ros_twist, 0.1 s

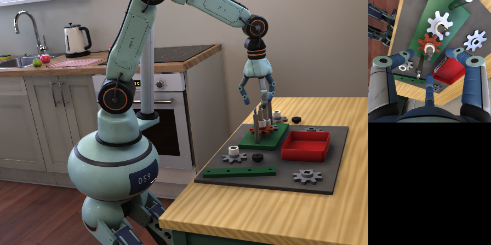R 354 278 164, 0 0 -100, 97 23 0, 73, tips 0 -43 147, 39 22 146, -39 23 146. Base. Camera 1054 -973 587, -61 73 -31, 79 60 -12

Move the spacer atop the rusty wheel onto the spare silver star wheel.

twist: {linear: {x: -0.003, y: -0.005, z: -0.137}, angular: {x: 0.00, y: 0.00, z: 0.00}}
gripper: {position: 0.064}
thumb: {thumb_x: 0.000, thumb_y: 0.014, thumb_z: 0.000}
index: {index_x: -0.009, index_y: -0.005, index_z: 0.000}
middle: {middle_x: 0.009, middle_y: -0.005, middle_z: 0.000}
cmd_vel: {linear: {x: 0.000, y: 0.000}, angular: {z: 0.00}}
